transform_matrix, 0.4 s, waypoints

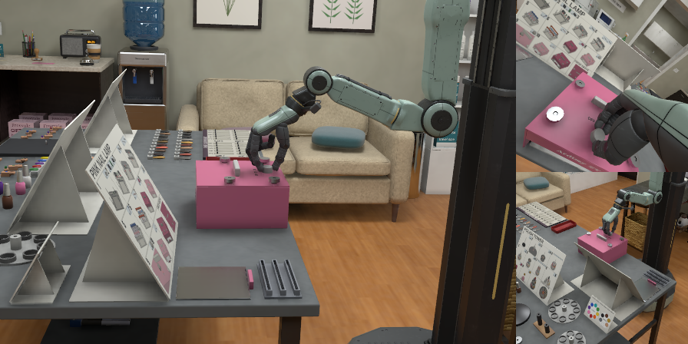R 510 -1 140, 0 0 -100, 100 -8 0, 21, tips 18 36 148, 31 76 150, 8 76 150, -13 48 73. Base. Camera 698 1607 577, -10 -96 -27, -100 9 4
matrix: 0.075 0.997 0.001 0.510 0.997 -0.075 0.004 -0.001 0.005 0.001 -1.000 0.140; gripper: 0.021; thumb: 0.018 0.036 0.148; index: 0.031 0.076 0.150; middle: 0.008 0.076 0.150; ring: -0.013 0.048 0.073
base: 0.000 0.000 0.000

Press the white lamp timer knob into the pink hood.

matrix: -0.016 1.000 0.003 0.510 1.000 0.016 0.005 -0.001 0.005 0.003 -1.000 0.140; gripper: 0.006; thumb: 0.021 0.044 0.147; index: 0.030 0.074 0.149; middle: 0.008 0.072 0.149; ring: -0.013 0.050 0.068
